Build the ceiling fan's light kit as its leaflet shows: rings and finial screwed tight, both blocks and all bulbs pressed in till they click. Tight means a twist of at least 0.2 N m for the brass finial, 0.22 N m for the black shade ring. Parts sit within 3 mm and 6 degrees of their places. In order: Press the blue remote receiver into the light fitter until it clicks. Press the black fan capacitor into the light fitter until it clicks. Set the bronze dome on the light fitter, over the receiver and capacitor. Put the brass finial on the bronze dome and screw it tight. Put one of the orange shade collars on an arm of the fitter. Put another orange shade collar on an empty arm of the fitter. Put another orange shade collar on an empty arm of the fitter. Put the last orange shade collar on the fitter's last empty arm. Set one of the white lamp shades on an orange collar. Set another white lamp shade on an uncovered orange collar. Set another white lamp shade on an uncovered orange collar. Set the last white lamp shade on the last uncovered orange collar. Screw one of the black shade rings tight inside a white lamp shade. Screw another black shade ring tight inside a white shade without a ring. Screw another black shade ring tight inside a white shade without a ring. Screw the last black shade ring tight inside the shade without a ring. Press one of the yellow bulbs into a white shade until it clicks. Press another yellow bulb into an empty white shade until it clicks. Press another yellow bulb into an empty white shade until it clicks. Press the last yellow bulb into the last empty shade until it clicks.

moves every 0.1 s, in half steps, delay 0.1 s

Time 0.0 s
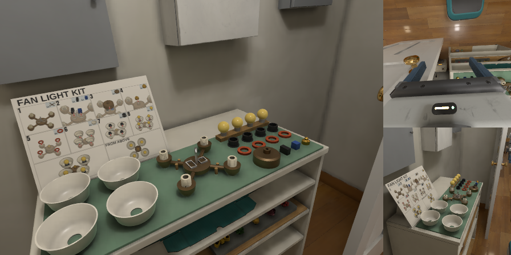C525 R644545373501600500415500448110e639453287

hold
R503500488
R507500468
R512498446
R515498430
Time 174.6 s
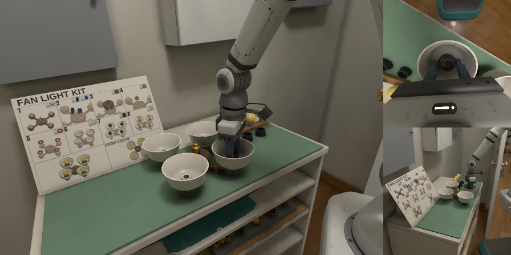C525 R525591388501600500463500407044e559458344

R500500500500386500500
R500500500500386500500
R502500501500386500500
R500500500500394500500
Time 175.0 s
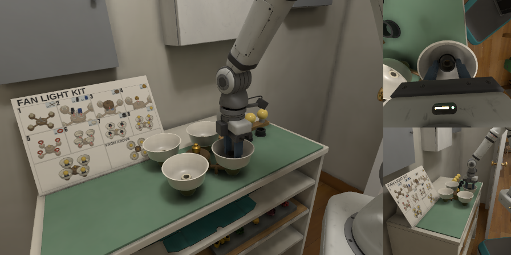C525 R525591388501600500546500411044e559458344

R500498500500432500500
hold
hold
hold
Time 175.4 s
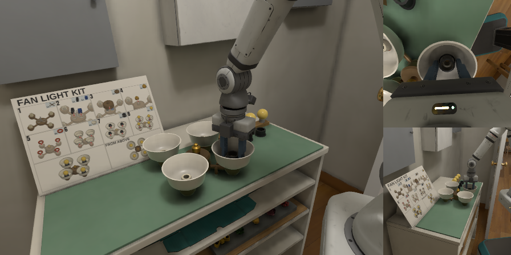C525 R525591388500600500577500436044e559458344

R500500500500500500460
R500500500500500500460
R500500500500500500460
hold
R501500498500500500464
hold
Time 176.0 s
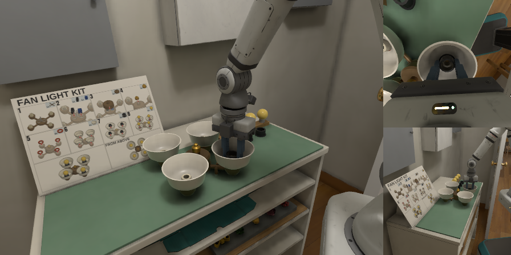C525 R525591388501600500577500436035e559458344

R500500500500526500500
R500500500500572500500
R500500500500604500500
R500500500500612500500
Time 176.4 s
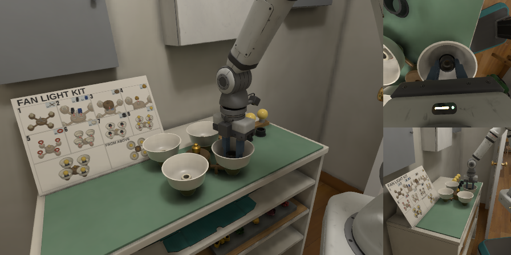C525 R525591388501600500559500420035e559458344

R500500500500614500500
R500500500500614500500
R500500500500614500500
R500500500500614500500
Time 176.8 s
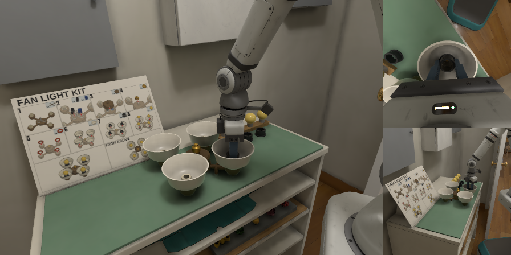C525 R525591388501600500479500402035e559458344

R500500500500616500500
R500500500500616500500
R500500500500614500500
R500500500500614500500
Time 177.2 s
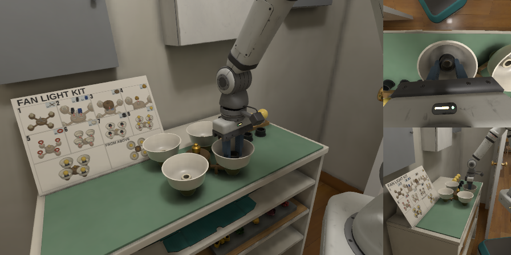C525 R525591388501600500412500452035e559458344

R502500501500616500500
R502500501500616500500
R502500501500614500500
R502500501500614500500
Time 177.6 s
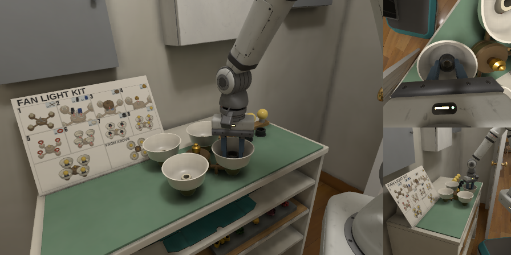C525 R525591388500600500406500535035e559458344

R502500501500614500500
R502500501500614500500
R502500501500614500500
R502500501500616500500
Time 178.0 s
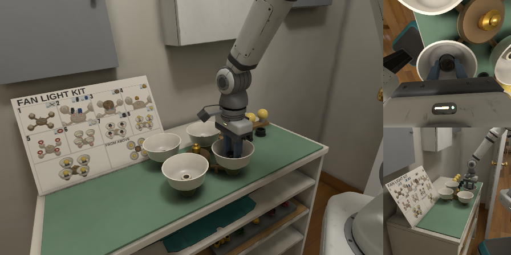C525 R525591388500600500465500594035e559458344

R502500501500616500500
R503500499500614500500
R503500499500588500500
R503500499500544500500
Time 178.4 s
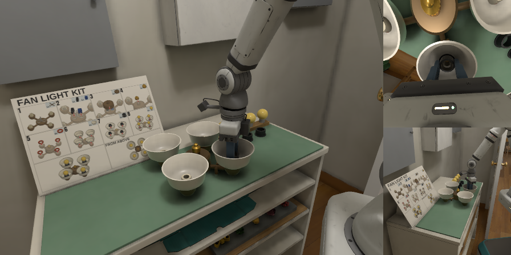C525 R525591388500600500548500588035e559459344

hold
hold
R503500499500500500510
R503500499500500500509
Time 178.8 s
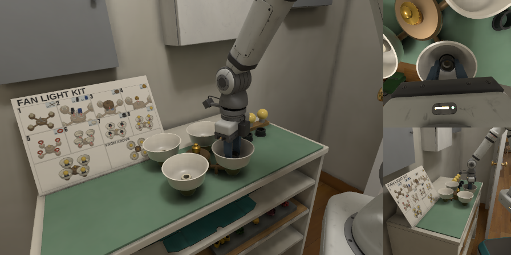C525 R525592388501600500564500577035e559459344

hold
hold
R500500500500490500500
R500500500500452500500
